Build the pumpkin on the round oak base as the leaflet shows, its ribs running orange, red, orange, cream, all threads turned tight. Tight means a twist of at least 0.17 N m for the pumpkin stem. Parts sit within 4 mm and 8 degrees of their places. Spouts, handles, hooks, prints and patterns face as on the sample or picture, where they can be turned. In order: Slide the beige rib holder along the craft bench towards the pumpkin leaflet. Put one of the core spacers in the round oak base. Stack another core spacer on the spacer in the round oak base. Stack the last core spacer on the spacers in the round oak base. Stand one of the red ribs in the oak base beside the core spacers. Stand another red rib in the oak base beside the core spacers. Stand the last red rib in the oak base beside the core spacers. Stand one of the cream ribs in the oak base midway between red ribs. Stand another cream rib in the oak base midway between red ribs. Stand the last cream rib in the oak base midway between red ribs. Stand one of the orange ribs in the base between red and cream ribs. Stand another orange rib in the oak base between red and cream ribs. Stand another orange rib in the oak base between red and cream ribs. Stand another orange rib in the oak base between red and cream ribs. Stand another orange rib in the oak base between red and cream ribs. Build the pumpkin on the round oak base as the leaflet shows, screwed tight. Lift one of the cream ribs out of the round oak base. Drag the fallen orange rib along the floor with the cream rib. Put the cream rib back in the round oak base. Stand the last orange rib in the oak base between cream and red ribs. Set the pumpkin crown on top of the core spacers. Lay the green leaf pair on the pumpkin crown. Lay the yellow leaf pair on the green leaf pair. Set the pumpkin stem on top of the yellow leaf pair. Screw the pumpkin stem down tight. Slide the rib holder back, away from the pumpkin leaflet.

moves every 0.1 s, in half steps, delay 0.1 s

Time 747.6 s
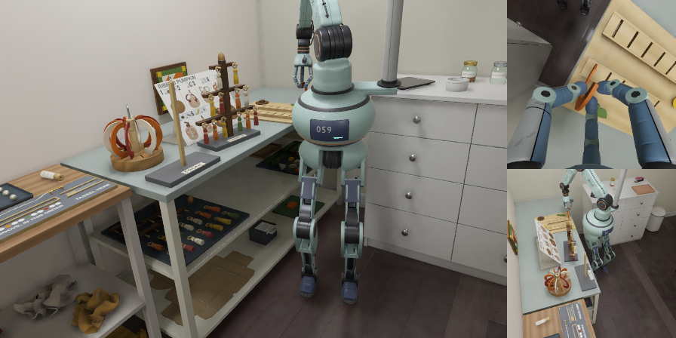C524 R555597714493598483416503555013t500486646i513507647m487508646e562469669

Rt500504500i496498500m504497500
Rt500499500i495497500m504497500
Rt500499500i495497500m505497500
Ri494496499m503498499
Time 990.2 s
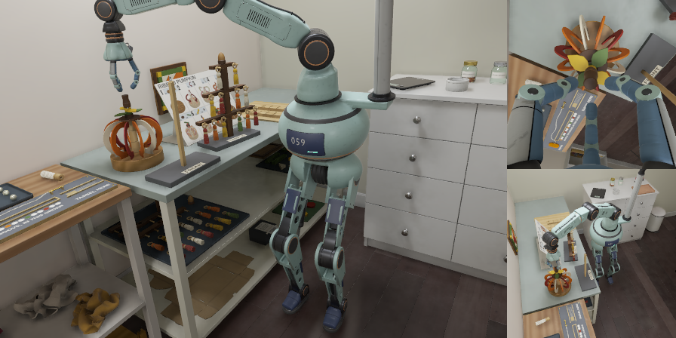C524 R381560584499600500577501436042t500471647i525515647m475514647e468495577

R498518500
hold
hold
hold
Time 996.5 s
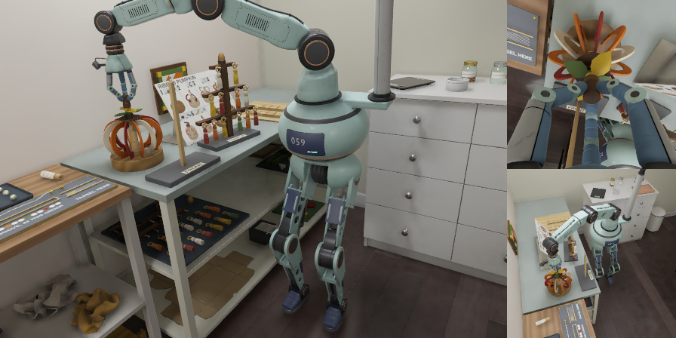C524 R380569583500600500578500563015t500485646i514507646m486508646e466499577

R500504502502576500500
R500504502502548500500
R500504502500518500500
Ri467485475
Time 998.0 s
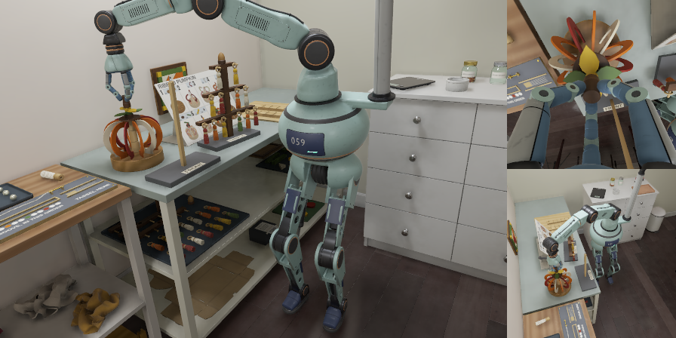C524 R380569583500600500599500511021t500482646i516509647m484509647e466498576

Rt500494500i504503499m495503499
Rt500497501i503502500m497502500
Rt500499500i501501500
R500500500500492500500
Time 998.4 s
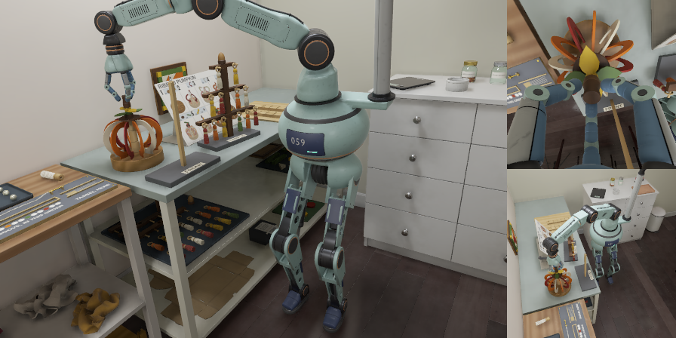C524 R380569583500600500599500511030t500477647i520511646m480512647e466498576

R500498502500478498500
R500498502500464498500
R500498502500452500500
R500498500498432500500
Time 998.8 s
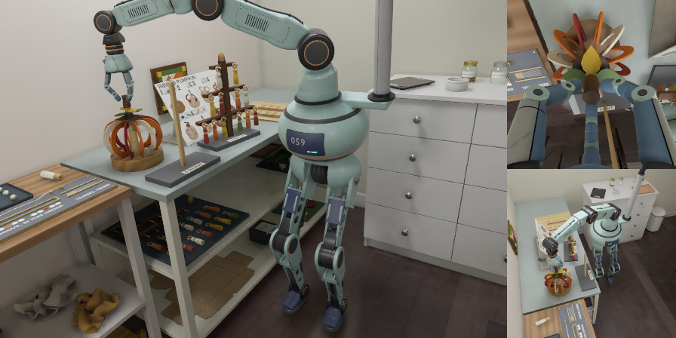C524 R381569584501600500594499535030t500477646i520511646m480512647e466499577

R500500500498410500500
R500502500500396500500
R500500500500392500500
R500500500498392500500
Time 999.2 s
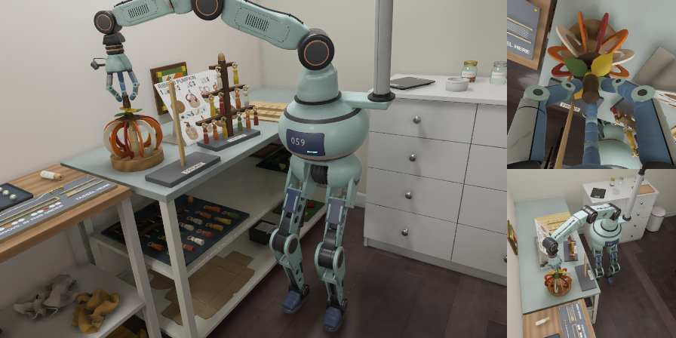C524 R381569584501600500547499588030t500477646i520511646m480512647e466499577

R500500500498390500500
R500500500498392500500
R500500500498390500500
R500500500500390500500
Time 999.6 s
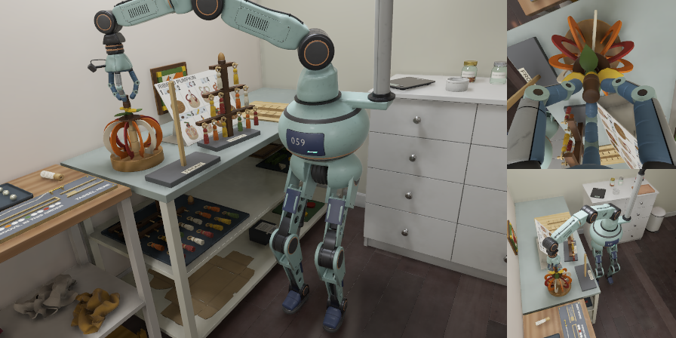C524 R381569584500600500467500594030t500477646i520511646m480512647e466499577

R500500500500392500500
R500500500498392500500
R500500500498392500500
R500500500500392500500
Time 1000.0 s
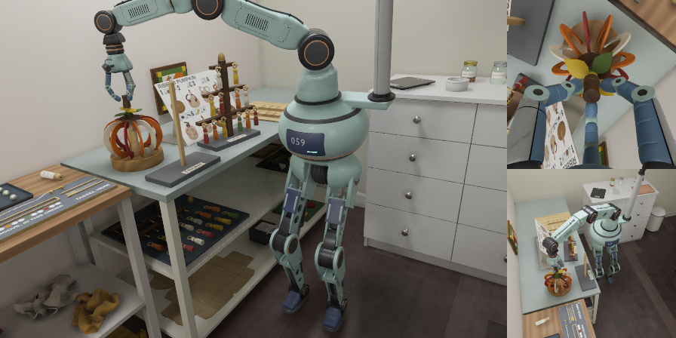C524 R381569584500600500414500550030t500477646i520511646m480512647e466498577

R500500500500392500500
R500500500500392500500
R500500500498390500500
R500500500498392500500
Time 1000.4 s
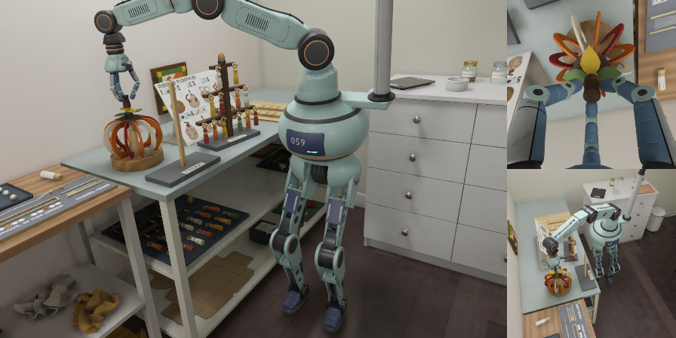C524 R380569584500600500407500462030t500477646i520511646m480512647e466498577

R500500502500390500500
R500500500500392500500
R500500500500390500500
R500500500500392500500
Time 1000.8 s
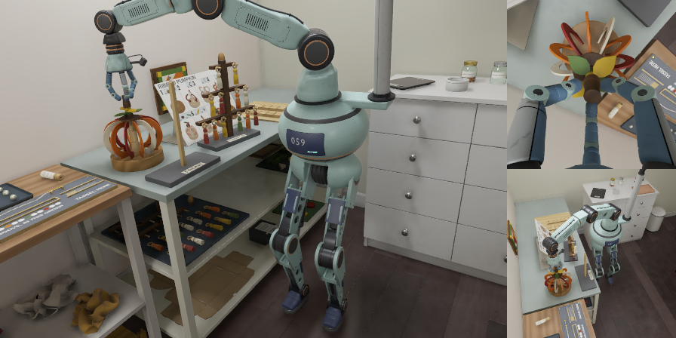C524 R381569584500600500455500411030t500477646i520511646m480512647e466498577

R500500500500390500500
R500500500500390500500
R500500500498390500500
R500500500498392500500
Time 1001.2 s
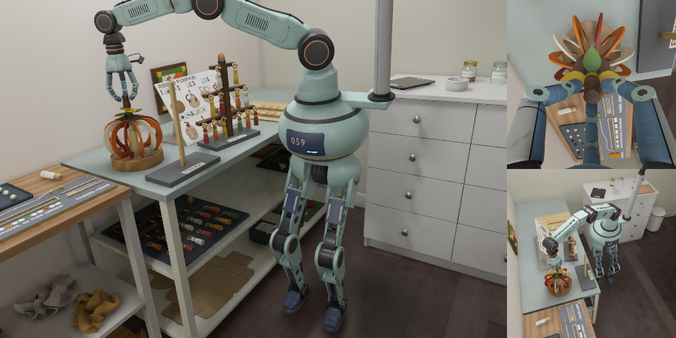C524 R381569584500600500544500410030t500477646i520511646m480512647e466498577

R500500500500394500500
R500500500500406500500
R500500500500426500500
R500500500500454500500
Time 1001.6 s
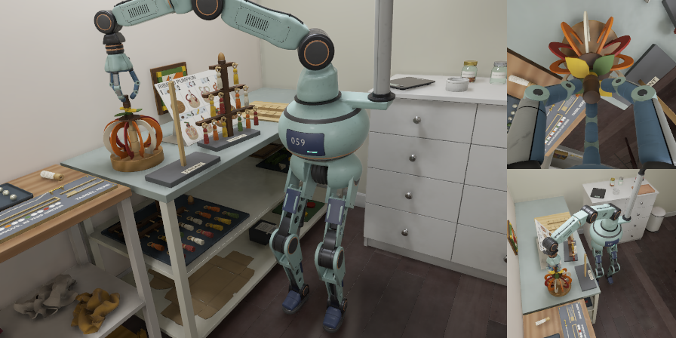C524 R381569584500600500588500453030t500477646i520511646m480512647e466499577

R500500500500482500500
hold
Ri499500500m502499499
Rt500504500i496498500m505497499
Rm505497500
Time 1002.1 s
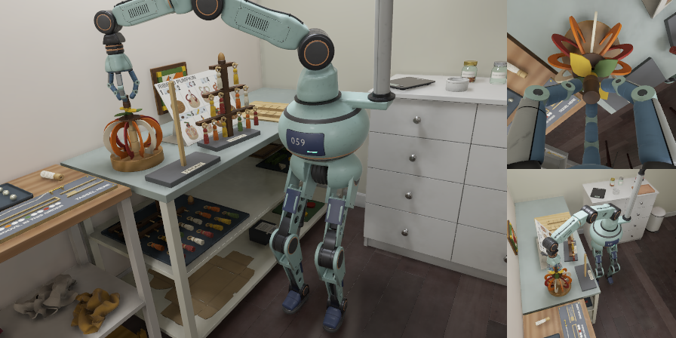C524 R381569584501600500594500466030t500477646i520511646m481511646e466499577

Rt500504500i496498500
Rt500504500i496498500m501499500
Rt500504500i496498500m499500500
Rt500502500i496498500
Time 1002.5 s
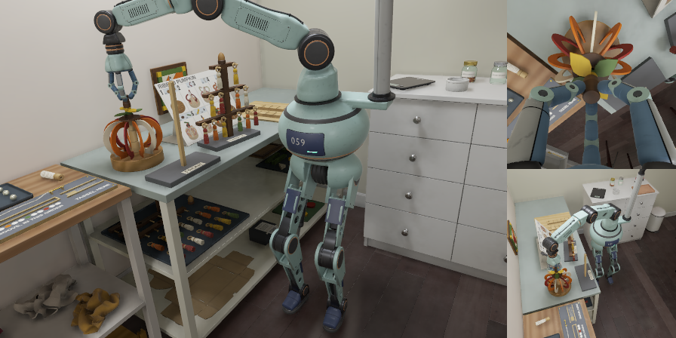C524 R381569584500600500594500466020t500483647i515509647m483510647e466499577

Rt500505498i494496497m508496497
Rt500514493i483490489m519489489
Rt500518490i478486484m524486485
Ri478487485
Ri479488486
Rt500517491
Rt500518490i478487485m523487485
Ri477486484m524486484
Rt500519489i477486483
R500500500500514500500i476486483m525485483
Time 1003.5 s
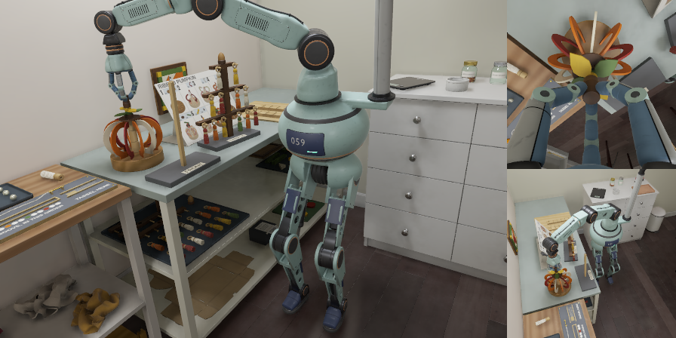C524 R381569584501600500594500466016t500485646i513508646m485509646e466499577

R500500500500536500500t500520489i475485482
R500502500500564500500m526484482
R500504500500590500500t500520488i474485481
R500504500502602500500t500522487i472484479m528483480
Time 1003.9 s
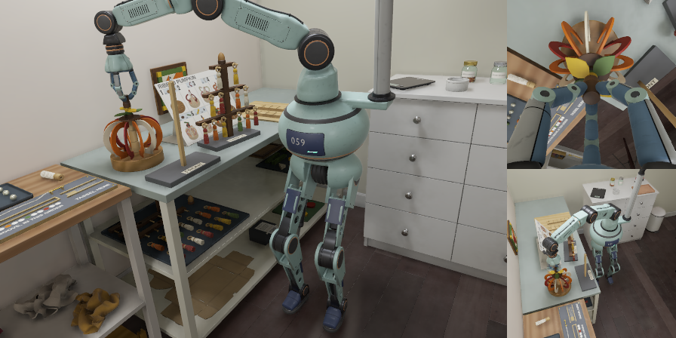C524 R381569584500600500576500436015t500485645i513507646m486509646e466498577

R500504500502606500500t500523486i471483477m529482478
R500504500502608500500
R498504500500608500500
R498504500500606500500
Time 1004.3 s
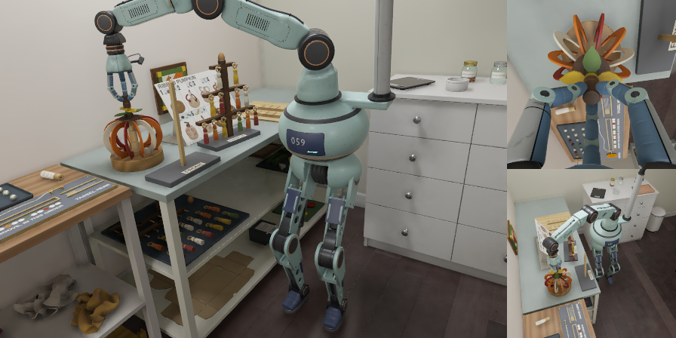C524 R381570584500600500517500401015t500485645i513507646m486509646e466498577

R498504500502606500500
R498504500502606498500
R498504502500608500500
R498504502500606500500
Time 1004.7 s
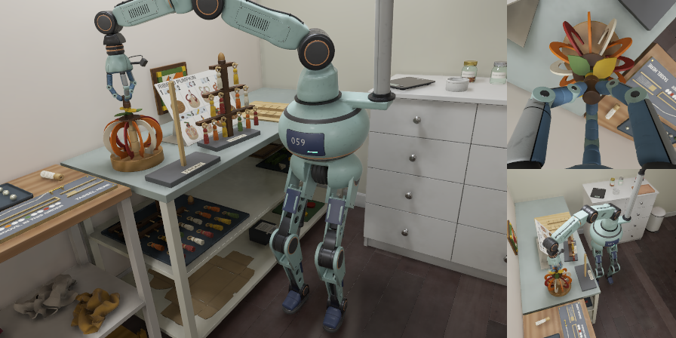C524 R381570583500600500442500419015t500485645i513507646m486509646e466499577

R498504502502606500500
R498506502502608500500
R498504502500606500500
R498504502500606500500i470485477m527481479
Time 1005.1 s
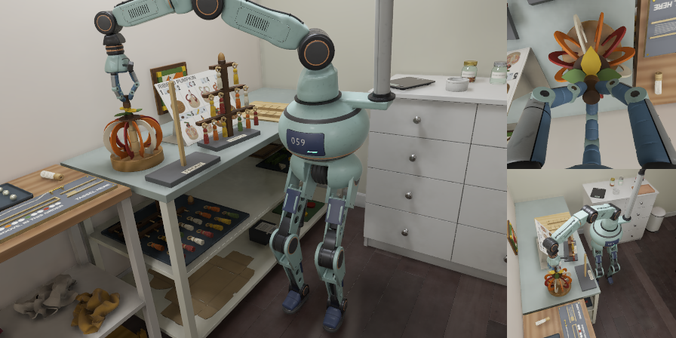C524 R381570583500600500401500485015t500485645i514506645m486509645e466498576

R501504504500606498500
R501506504502606498500
R501506504502608500500
R501504504502608500500
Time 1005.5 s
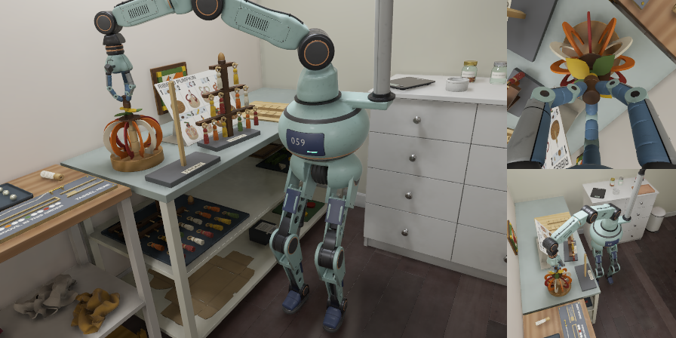C524 R380570583501600500420501560015t500485645i513507645m486508645e466499577

R501504504500608500500
R501504504500608500500
R502504502502606500500
R502504502502606498500
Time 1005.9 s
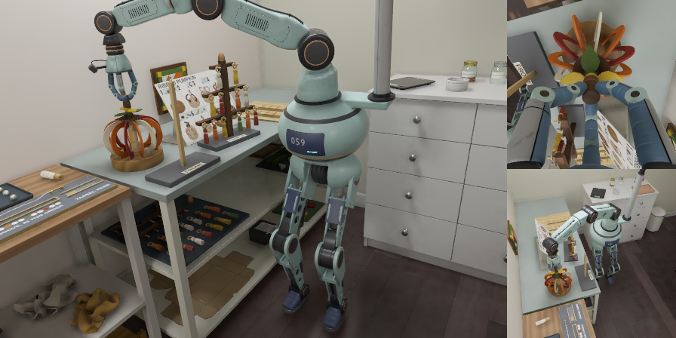C524 R380570584500600500488500599015t500484645i513507645m486508646e466498577

R502504502500608498500
R502504502500606500500
R502504502502606500500
R502504500502608500500
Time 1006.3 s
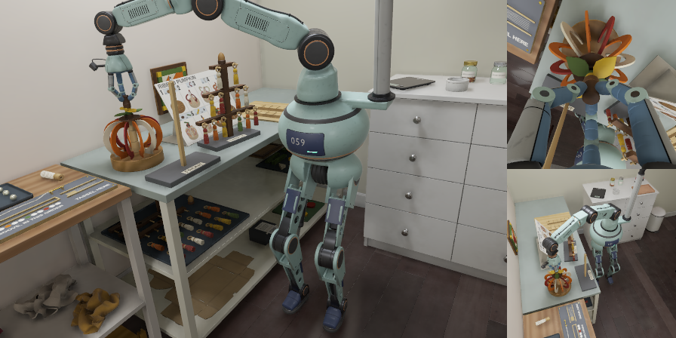C524 R380570584500600500562500578015t500484645i513507645m486508646e466499577

R502506500502598498500
R502506500500574498500
R500504500500548500500
R500504500500522500500
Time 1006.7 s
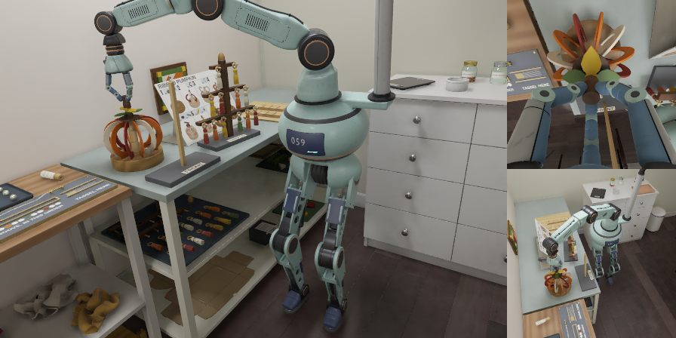C524 R380570584500600500598500520015t500485645i513507645m486508646e466499577

hold
hold
Rt500515492i481490488m518487489
Rt500503499i496498499m503498499
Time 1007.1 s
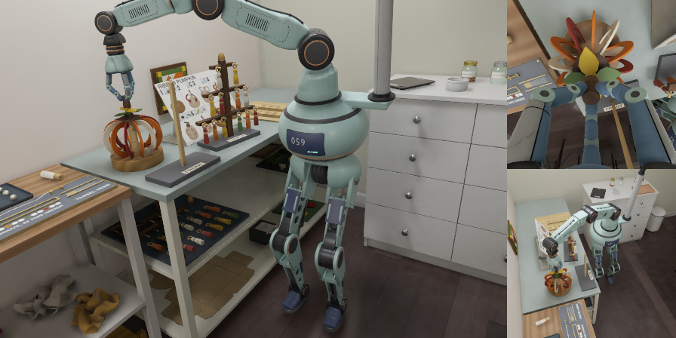C524 R380570584500600500600500510015t500485645i513507645m486508646e466498577

Rt500498500i501501500m499501500
Rt500496500i503502500m497502500
hold
Ri502501500m498501500
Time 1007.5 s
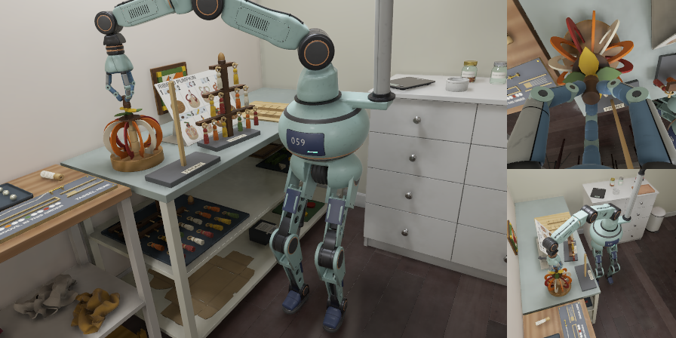C524 R380570584500600500600500510020t500482646i515508646m483510646e466499577

Rt500499500i502501500
Rt500498500i503502500m498501500
R500498500502494500500t500498501i503502501
R500496500502482500500t500498501
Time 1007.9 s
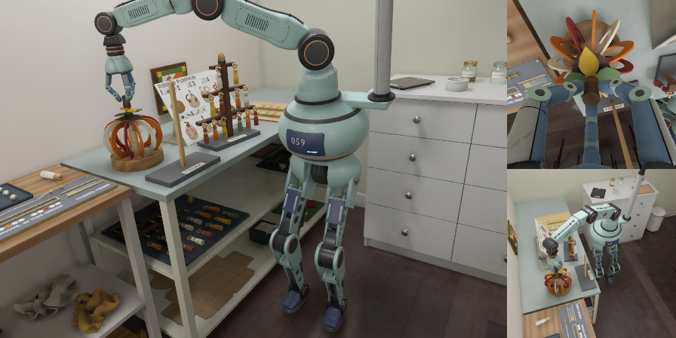C524 R380570584500600500599500510025t500480646i517510646m482511646e466499577

R502494500500468500500
R502496500500456500500t500499500
R500498500500442500500
R498500498498416498500
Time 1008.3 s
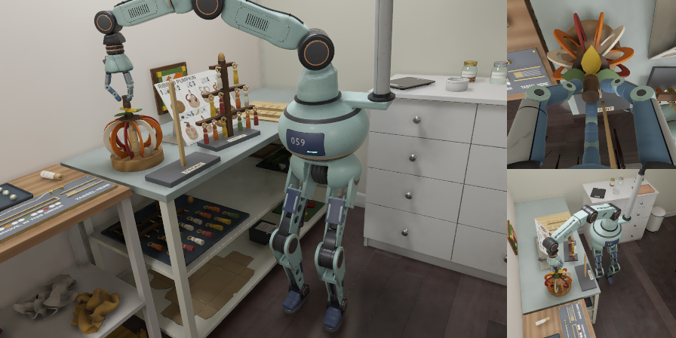C524 R381569584500600501593499537029t500477646i519511647m480511646e466498576

R500500500498400498500
R500502502498392500500
R500500500498392500500
R500500500500392500500
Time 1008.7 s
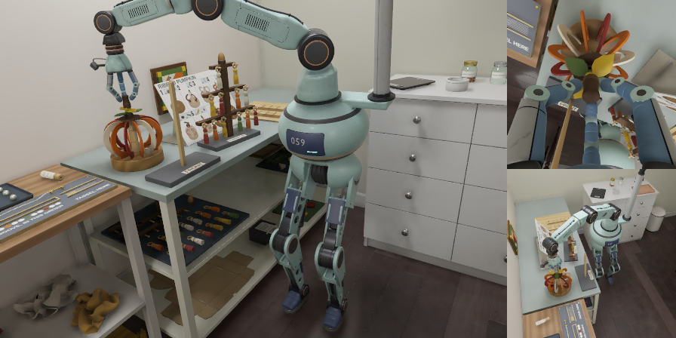C524 R381569584501600500552500586029t500477646i519511647m480511646e466499577

R500500500500390500500
R500500500498392500500
R500500500498392500500
R500500500498392500500
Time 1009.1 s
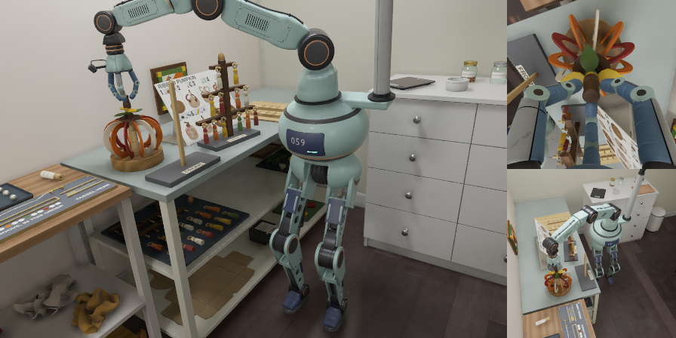C524 R381569584501600500474500596029t500477646i519511647m480511646e466499577

R500500500500390500500
R500500500500390500500
R500500500500392498500
R500500500500392498500
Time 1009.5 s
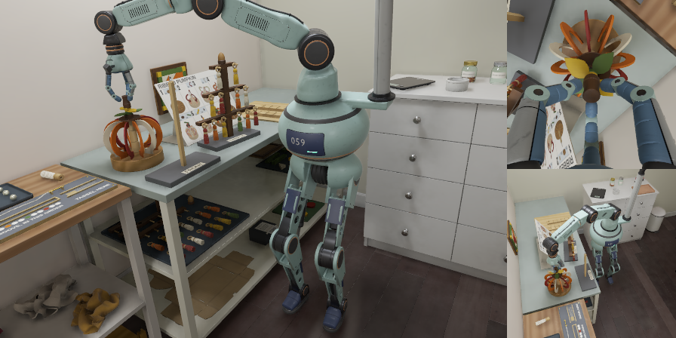C524 R381569584500600500408500538029t500477646i519511647m480511646e466498576

R500500500498390500500
R500500500498390500500
R500500500500392500500
R500500500500392500500
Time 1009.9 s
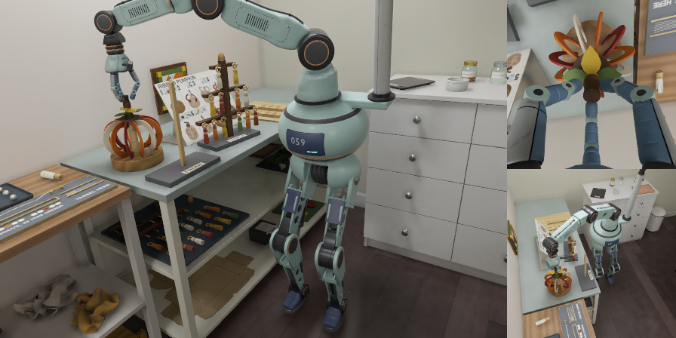C524 R381569584500600500409500459029t500477646i519511647m480511646e466498576

R500500500498392498500
R500500500500390498500
R500500500500392500500
R500500500498390500500
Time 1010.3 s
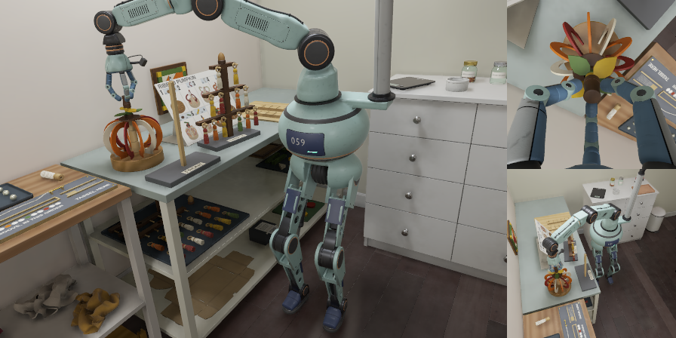C524 R380569584501600501468501405029t500477646i519511647m480511646e466499576

R500500500498392500500
R500500500500392500500
R500500500500392500500
R500500500498392500500
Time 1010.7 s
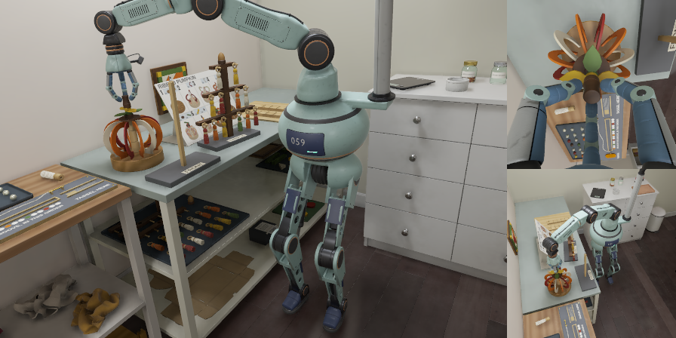C524 R381569584501600500538500407029t500477646i519511647m480511646e466499577

R500500500498400500500
R500500500500420500500
R500500500500446500500
R500500500500474500500
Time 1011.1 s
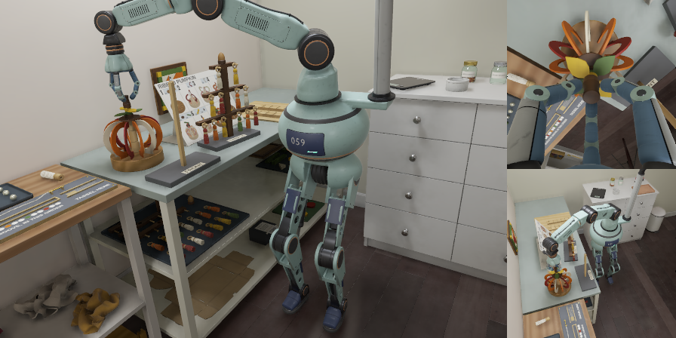C524 R381569584501600500591500459029t500477646i519511647m480511646e466499577

hold
hold
Rt500504500i496498500m503498500
hold
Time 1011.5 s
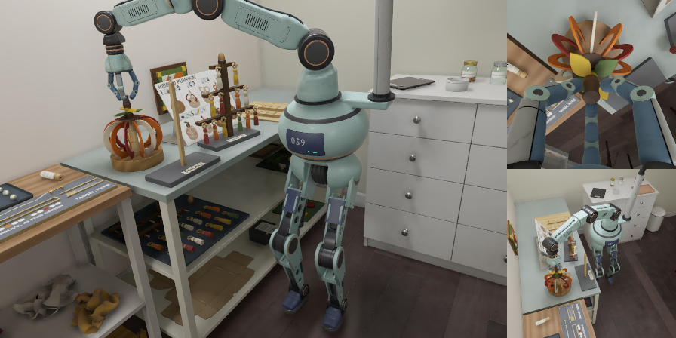C524 R381569584500600500594500466029t500477646i519511647m480511646e466499577

Rt500504500i495498500m503498500
Rt500504500i495497500m504498500
Rt500504500i496497500
Rt500501500i499499499m500501500
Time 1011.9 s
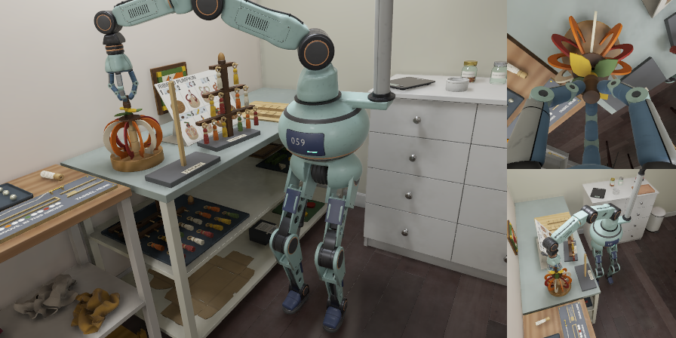C524 R381569584500600500594500465019t500482647i515508647m484509647e466499577

Rt500508496i489494493m510494494
Rt500517491i477487485m522487486
Rt500522487i473484480m527484481
hold
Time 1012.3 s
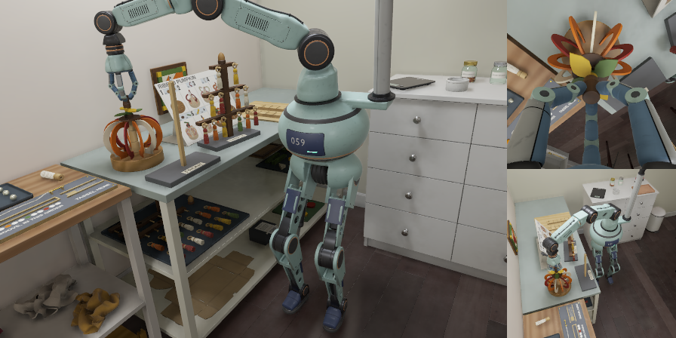C524 R381570584501600500594500465016t500484646i513508646m486509645e466499577

Ri473484480
hold
Rt500521487i472484479m527484480
Rt500522487
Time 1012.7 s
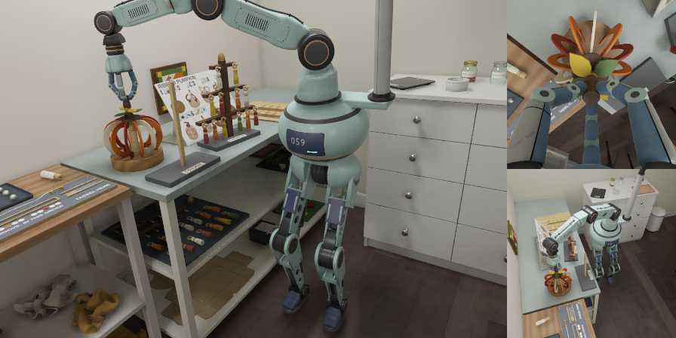C524 R381570584501600500594500465016t500484646i513508646m486509645e466499577

Ri471483478m528483480
R500498500500506500500t500523486i471483477m528483478
R500500500500528500500
R500502500500554500500
R500502500500580500500
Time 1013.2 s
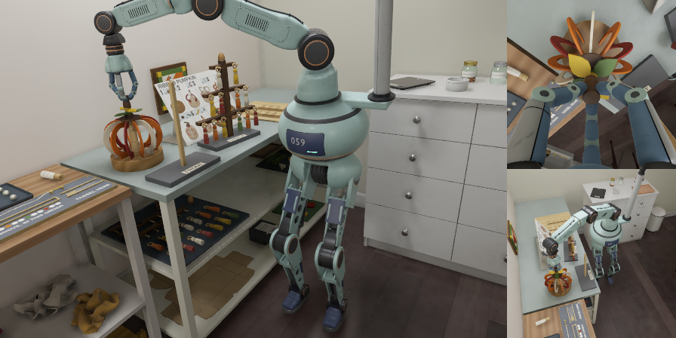C524 R381570584501600500590500457015t500485645i513508646m486509645e466499577

R500504500502598500500
R500504500502604500500
R500504500502606500500
R500504500500606500500
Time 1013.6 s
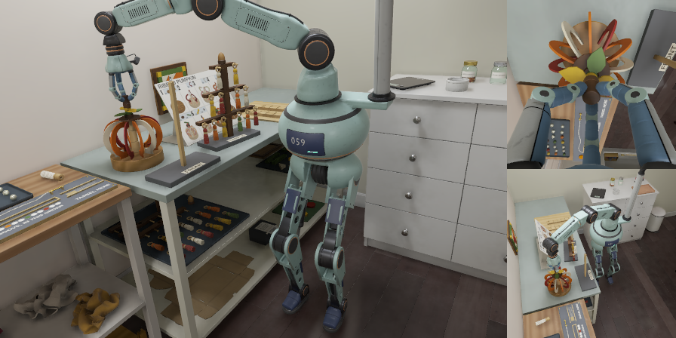C524 R381570584501600500535500406015t500485645i513508646m486509645e466499576

R500504500500608500500
R498504500502606500500
R498504500502608500500
R500504502502608500500
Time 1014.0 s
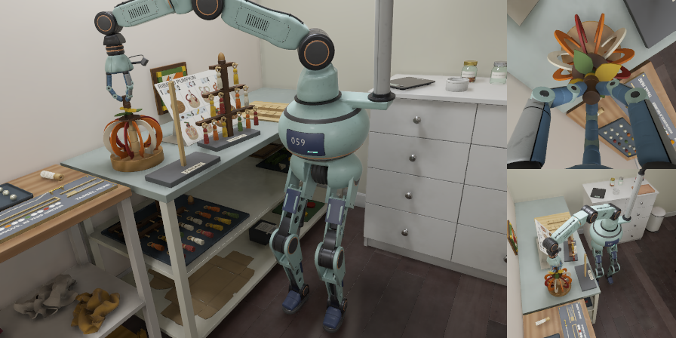C524 R381570584501600500467500406015t500485645i513508646m486509645e466499576

R500504502500606500500
R498504502500608500500
R500504502502608500500
R500504502502608500500i470483477m527482479
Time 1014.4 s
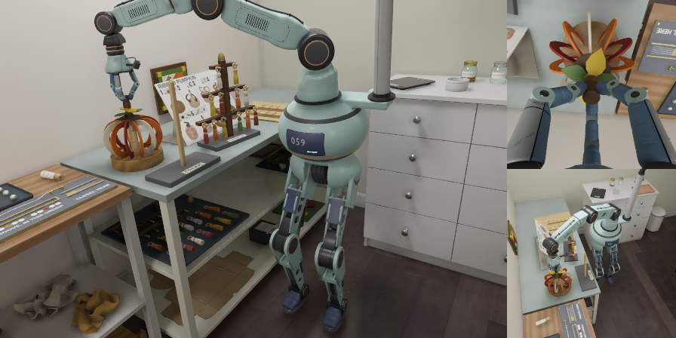C524 R381570583500600500409500458015t500484645i513508646m486509645e466499577

R500506502502606500500
R500504502502606500500
R500504502502608500500
R500504502500608500500
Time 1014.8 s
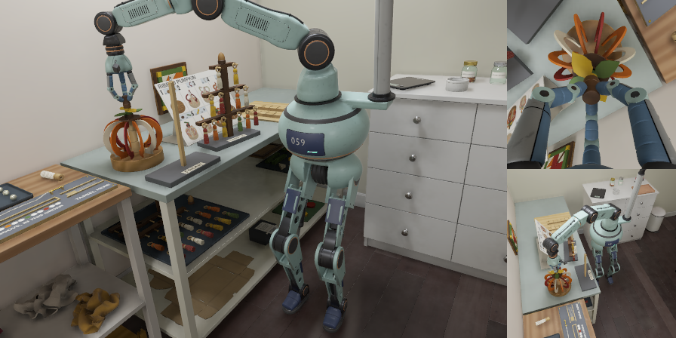C524 R380570583500600500407500536015t500484645i513508646m486508645e466499576

R500504502500608500500
R502504502502608500500
R502504502502606500500
R502504502500606500500
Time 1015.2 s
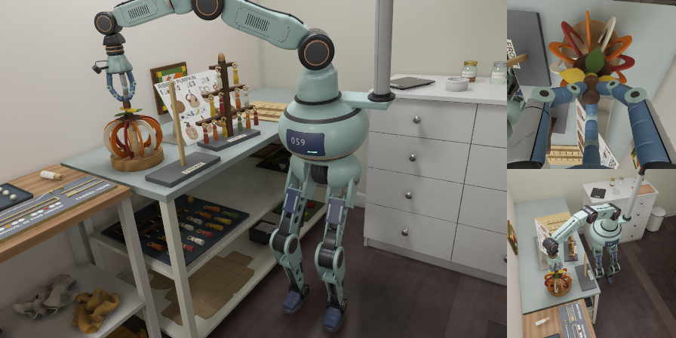C524 R380570583500600500461500592015t500484645i513508646m486508645e466499576

R502504502500606498500
R502504502502608498500
R502504502502608500500
R502504500502606500500
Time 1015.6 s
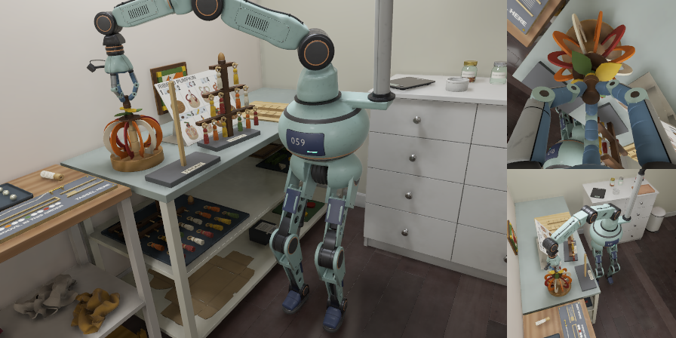C524 R380570584500600500539500592015t500484645i513507645m486508645e466499577

R502504500500606500500
R502504500500604500500
R502504500500586500500
R500506500500558498500
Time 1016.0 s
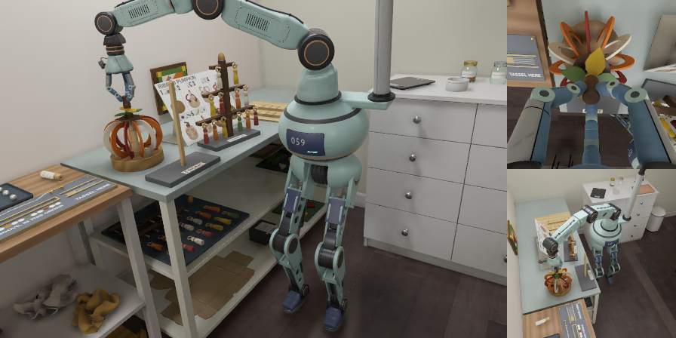C524 R380570584500600500593500537015t500484645i513508645m486508645e466498577

R500506500500530498500
hold
R500504500500502500500
hold
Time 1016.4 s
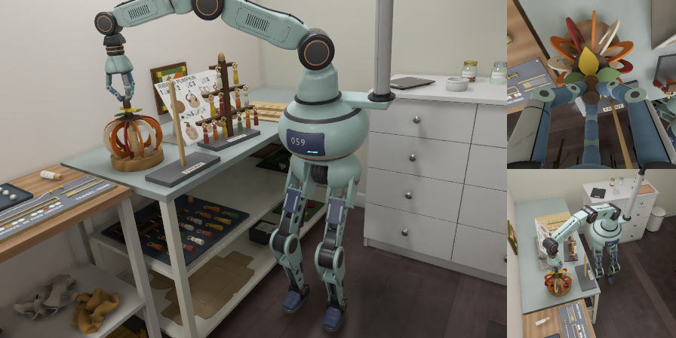C524 R380570584500600500599500511015t500484645i513508645m486508645e466498577

hold
Rt500519489i476486483m523485484
Rt500508497i490494495m509494496
Rt500499500i501500500m499500500
Rt500497500i502501500m498501500
Rt500496500i503502500m497502500
Rm498501500
